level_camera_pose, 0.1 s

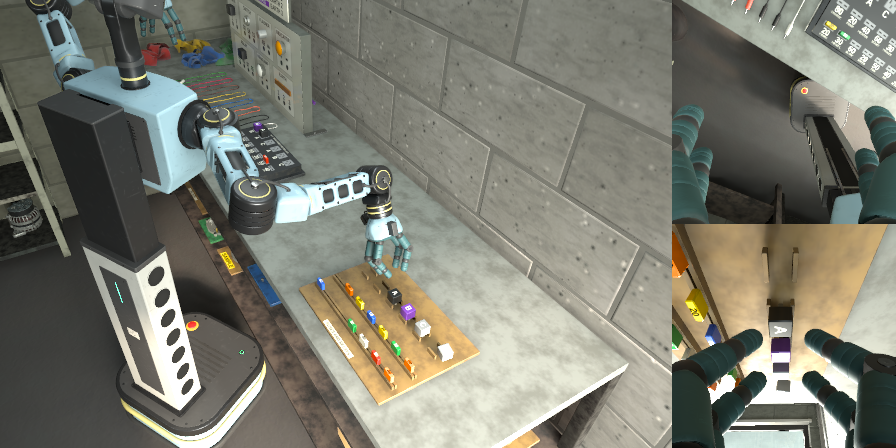R 143 872 920, 23 90 -38, 86 -1 50, 29, tips 19 -23 131, 19 23 131, -19 22 131, -19 -22 131. L -531 566 1635, 0 100 0, 86 0 -51, 112, tips 19 66 131, 19 -66 131, -19 -66 131, -19 66 131. Base. Camera 1828, 1 63 78, 100 -1 0
R536718480523590462586499550029t500500500i500500500m500500500r500500500 L367642659500600500586500449112t500500500i500500500m500500500r500500500 B500500500

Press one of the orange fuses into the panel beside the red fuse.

R540718462523589461587500550029
